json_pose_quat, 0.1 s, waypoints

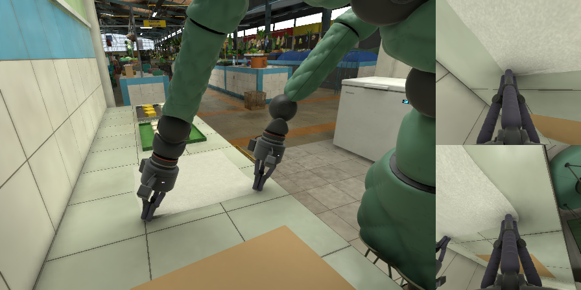R 336 354 814, 0 30 -95, 2 -95 -30, 4. L 328 680 815, -1 39 -92, 2 -92 -39, 3. Camera -190 662 1195, 88 -31 -37, -35 -94 -4
{"right": {"position": [0.336, 0.354, 0.814], "rotation": [0.151, -0.988, -0.010, 0.001], "gripper": 0.004}, "left": {"position": [0.328, 0.680, 0.815], "rotation": [0.199, -0.980, -0.011, 0.001], "gripper": 0.003}}

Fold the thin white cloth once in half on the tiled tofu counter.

{"right": {"position": [0.304, 0.355, 0.834], "rotation": [0.150, -0.989, -0.009, 0.001], "gripper": 0.001}, "left": {"position": [0.293, 0.672, 0.835], "rotation": [0.196, -0.981, -0.010, 0.000], "gripper": 0.000}}
